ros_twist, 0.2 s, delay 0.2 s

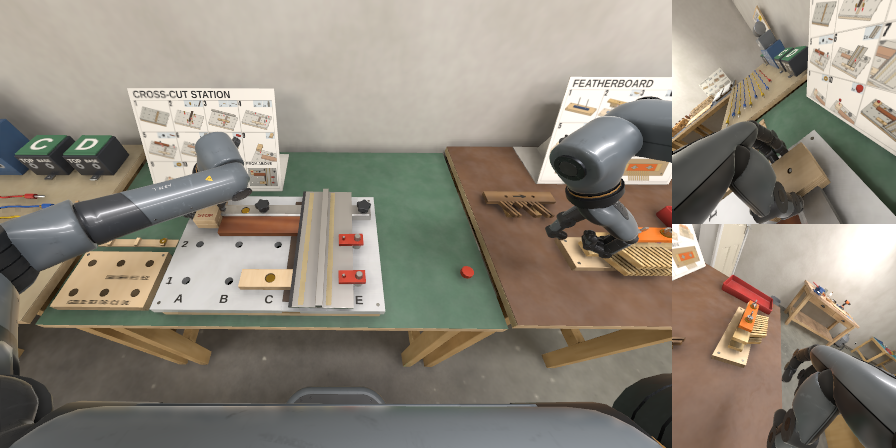R 402 -466 196, -1 -1 -100, -40 -92 1, 22, tips 17 20 108, 26 73 109, 6 44 75, -13 40 67. L 579 340 99, 4 0 -100, -4 -100 -1, 50, tips 17 -13 124, 27 -80 125, 6 -80 124, -15 -79 121. Base. Head 0 53. Camera 125 0 625, 60 0 -80, 0 -100 0

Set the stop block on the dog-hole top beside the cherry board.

right_twist: {linear: {x: 0.000, y: 0.000, z: 0.000}, angular: {x: 0.00, y: 0.00, z: 0.00}}
right_gripper: {position: 0.022}
right_thumb: {thumb_x: 0.000, thumb_y: 0.000, thumb_z: 0.000}
right_index: {index_x: 0.000, index_y: 0.000, index_z: 0.000}
right_middle: {middle_x: 0.000, middle_y: 0.000, middle_z: 0.000}
right_ring: {ring_x: 0.000, ring_y: 0.000, ring_z: 0.000}
left_twist: {linear: {x: -0.004, y: -0.001, z: -0.019}, angular: {x: 0.00, y: 0.00, z: 0.00}}
left_gripper: {position: 0.035}
left_thumb: {thumb_x: 0.000, thumb_y: 0.000, thumb_z: 0.000}
left_index: {index_x: 0.000, index_y: 0.000, index_z: 0.000}
left_middle: {middle_x: 0.000, middle_y: 0.000, middle_z: 0.000}
left_ring: {ring_x: 0.000, ring_y: 0.000, ring_z: 0.000}
cmd_vel: {linear: {x: 0.000, y: 0.000}, angular: {z: 0.00}}
head: {pan: 0.00, tilt: 0.00}
